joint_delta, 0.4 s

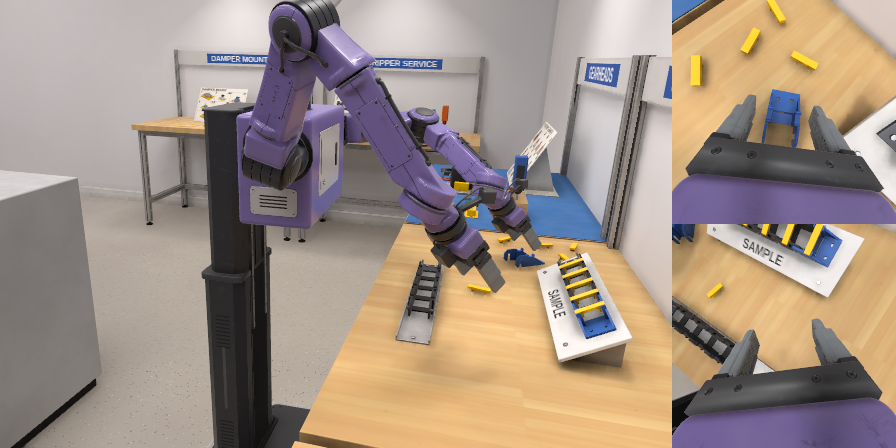R joints 163 24 -16 125 63 -27 70, 488 -292 161, 49 41 -77, 64 -77 0, 75. L joints 95 37 66 94 24 88 77, 632 234 68, 55 36 -76, 55 -84 0, 75. Torso joints 742. Base. Camera 425 -1237 537, -21 93 -30, 97 22 2

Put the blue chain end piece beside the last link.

L468488495480480470525500 B500500500
